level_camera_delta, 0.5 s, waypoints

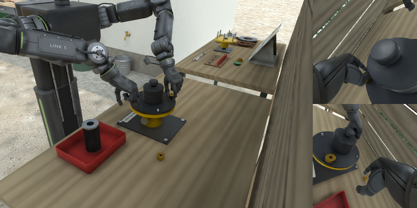R -84 395 663, 0 100 1, 100 0 2, 23, tips 12 15 104, 12 64 105, 5 36 62, -8 34 55, -18 32 50. L 77 435 807, 0 100 0, -57 0 82, 0, tips 23 -38 99, 13 -62 105, 6 -35 60, -9 -34 53, -18 -33 47. Base. Camera 572, 2 51 86, 100 -4 0

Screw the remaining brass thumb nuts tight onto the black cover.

R594521431499496500501t500501500i500500500m500501499r500500500l500500500 L501476551500504500527t489525506i501498500m499499502r500500503l500500502 B500500501
